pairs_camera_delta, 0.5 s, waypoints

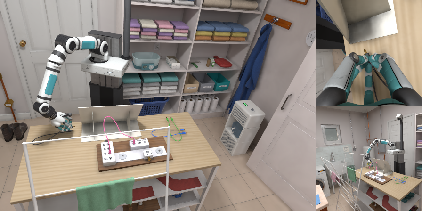R -615 146 1448, 31 54 78, -72 67 -18, 9, tips 0 -11 145, 10 -3 145, 9 10 146, -9 10 145, -11 -3 145. Base. Camera 1096, 12 -81 -57

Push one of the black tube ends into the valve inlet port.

position x=+48 y=+29 z=-146 rotation rx=-18.8 ry=-8.7 rz=+13.2 grip=-9 thumb thumb_x=+0 thumb_y=+2 thumb_z=-2 index index_x=-4 index_y=+1 index_z=-2 middle middle_x=-5 middle_y=-4 middle_z=-3 ring ring_x=+5 ring_y=-4 ring_z=-3 little little_x=+4 little_y=+1 little_z=-2 | base forward=+0 left=+0 turn_left=+0.0
